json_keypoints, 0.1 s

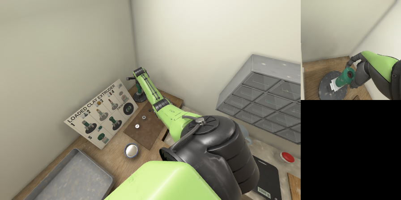R 671 -365 158, 0 0 -100, 85 -52 0, 16, tips -3 24 125, 34 66 125, 6 45 69, -10 42 62. Base. Head -38 52. Camera 109 -47 754, 49 -38 -78, -62 -79 0
{"arm": {"points": [671.1, -365.6, 278.1, 655.9, -355.7, 158.1, 686.9, -374.7, 158.1], "thumb": [-2.6, 24.2, 124.9], "index": [33.8, 66.5, 125.5], "middle": [6.3, 44.6, 69.4], "ring": [-10.0, 42.1, 62.0]}, "base": [0.0, 0.0, 0.000], "head": [-0.666, 0.900]}

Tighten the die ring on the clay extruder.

{"arm": {"points": [671.3, -365.7, 277.8, 661.1, -359.0, 157.8, 681.8, -371.6, 157.8], "thumb": [12.8, 37.2, 123.4], "index": [23.8, 51.4, 120.5], "middle": [6.3, 44.6, 68.7], "ring": [-10.0, 42.1, 61.7]}}
